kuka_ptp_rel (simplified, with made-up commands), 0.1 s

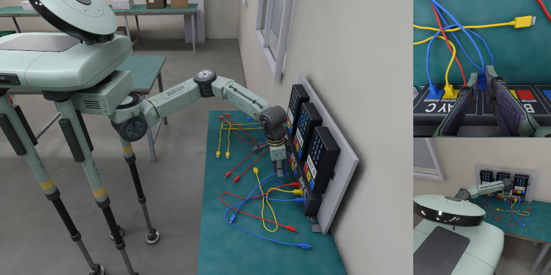R joints -47 102 90 95 -92 -81 -56, 815 -4 74, 23 2 -97, -12 99 0, 11. Torso joints 619. Base. Camera 673 -767 777, -15 79 -59, 99 17 -2

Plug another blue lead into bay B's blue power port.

PTP_REL {A1 0.07, A2 -0.65, A3 0.42, A4 -0.94, A5 0.53, A6 0.34, A7 0.87}
GRIP(0.0)
